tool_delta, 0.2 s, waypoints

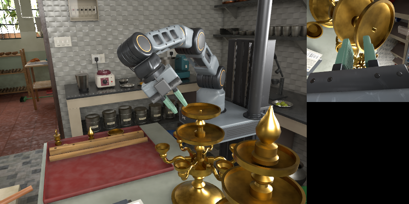R 61 211 627, 59 81 1, 81 -59 2, 23. Base. Camera 528, -1 31 95, 100 3 0

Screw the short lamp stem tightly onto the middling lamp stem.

R516500465504501487519 B500500500
